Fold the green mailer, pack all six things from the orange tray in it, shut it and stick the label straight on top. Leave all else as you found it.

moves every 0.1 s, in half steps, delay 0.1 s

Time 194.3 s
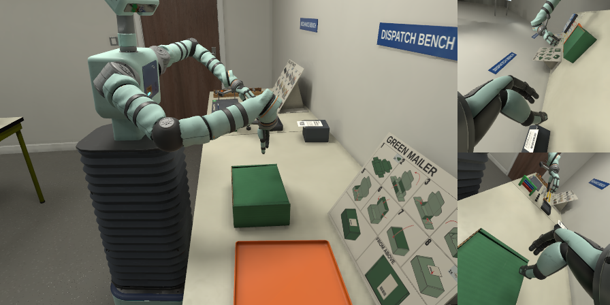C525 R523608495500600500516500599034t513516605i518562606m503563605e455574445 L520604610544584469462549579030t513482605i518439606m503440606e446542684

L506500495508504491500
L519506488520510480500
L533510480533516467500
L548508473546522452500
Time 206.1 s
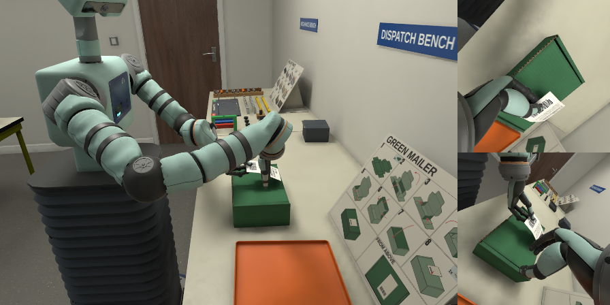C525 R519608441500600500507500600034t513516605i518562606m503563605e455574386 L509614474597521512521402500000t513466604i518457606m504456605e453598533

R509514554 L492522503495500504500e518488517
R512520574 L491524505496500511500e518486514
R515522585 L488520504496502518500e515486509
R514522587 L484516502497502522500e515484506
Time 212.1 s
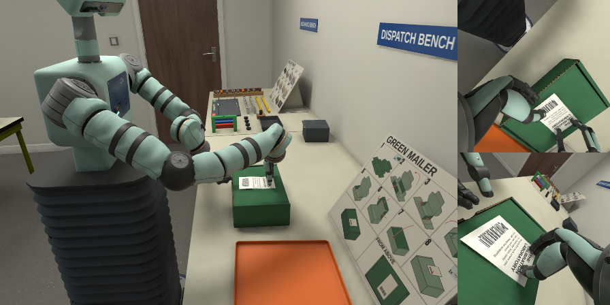C525 R525627474501600501507499600032t513517604i517562605m504562605e465584412 L494620474591539510539408504020t513477605i518444605m504444606e456595537

R480518500t500503500 L504484538t500511500i500489501m500489500e528478539
R470516500 L505474559t500516500i500484501m500484500e539464561
R464516500t503501501 L503470573t500518500i500482500m500482500e543452573
R464514500m501503502 L503466579t500518500i500483500m500483500e534452577
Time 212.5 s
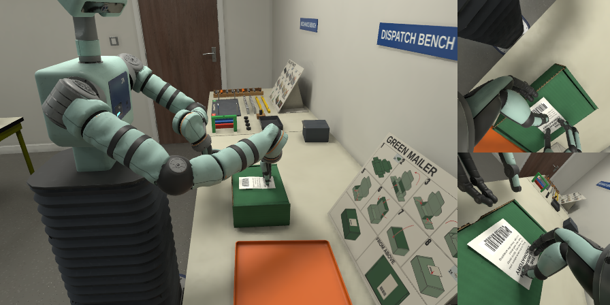C525 R522627474501600501508499600030t510520604i517562605m502562605e464585409 L495616483592539510539408504044t513488605i518432606m504432606e461591545

R463514498t504498501 L503466579i500488499
R463514498m502503502 L503466579m500494499
R464516500t506497501 L504468578
R466516498t507496501i501500500m502501501 L505470572
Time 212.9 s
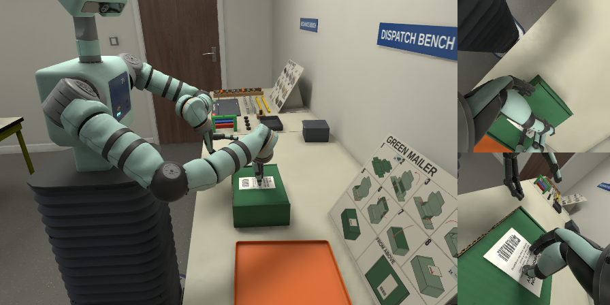C525 R516627474501600501508499600030t510520604i517562605m503563606e461586404 L495609500592539510539408504073t513503605i518418605m504418605e466583562

R466514498t506496501 L503474563e493484556
R466514498t505496501 L501480544e492492539
R466514496 L500490520
R466514496t503497501
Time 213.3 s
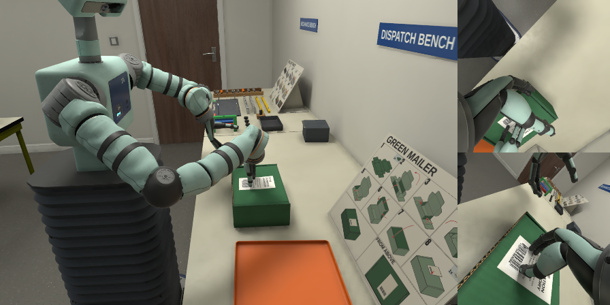C525 R510627474501600501508499600032t513517605i518562605m504562605e458588401 L496605512592539510539408504074t513504605i518417605m504418605e465580575

R468514497
R475514497t503497500
R486514498
hold
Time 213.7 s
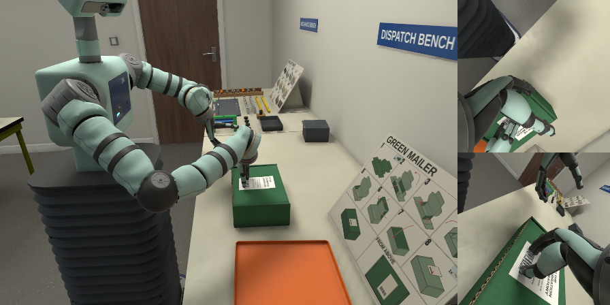C525 R505627474501600500508500600033t513516605i518562605m504563605e456589398 L496605512591539510539408504074t513504605i518417605m504418605e465580575

hold
R493512498m500502502
hold
Rt503499501
L498496497
Rt502500500
Rt502500500
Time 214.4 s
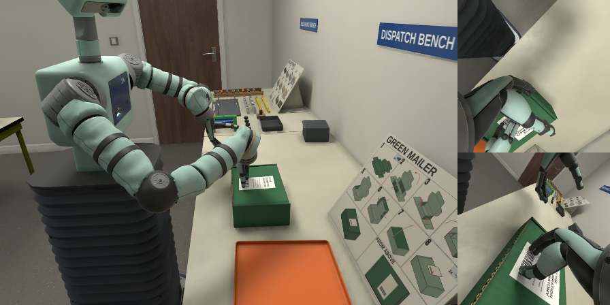C525 R505627474501600501508499600034t513515605i518562605m503562605e455589398 L496605512591539510539408504074t513504605i518417605m504418605e465580575

Rm500503501
hold
R495508496t502497500i500503500m501506501
R495482494t502491500i500509500m501513501
R494452482t502483499i500514500m501520500
R489434453t499482499i500517500m500519499
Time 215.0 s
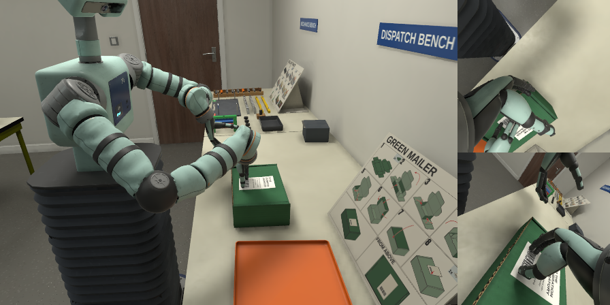C525 R505626473500600500508500600040t515513605i518565605m504567606e455588397 L496605511591539510539408504074t513504605i518417605m504418605e465580575

R483438419t498487500i500513500m500510499
R479448400t498494500m499503499
R478456393
R480458392m500499500
